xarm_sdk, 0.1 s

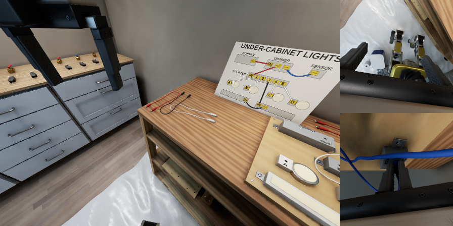R 271 -790 60, -5 -60 -80, 100 -8 0, 11. L 284 189 314, 0 0 -100, 0 -100 0, 110. Base. Head 8 41. Camera 122 14 399, 75 11 -66, 15 -99 0
right.set_servo_cartesian([271.4, -789.6, 60.1, 179.7, 36.8, 85.1])
right.set_gripper_position(82)
left.set_servo_cartesian([284.4, 189.4, 313.6, 179.8, -0.1, 0.1])
left.set_gripper_position(850)
base.move(0.0, 0.0, 0.0)
head.move(8.5, 41.1)

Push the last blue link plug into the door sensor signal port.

right.set_servo_cartesian([270.9, -789.9, 57.8, 179.9, 35.8, 85.2])
right.set_gripper_position(2)
left.set_servo_cartesian([285.2, 187.5, 313.8, 180.0, -0.1, 0.1])
base.move(0.0, -0.1, 0.0)
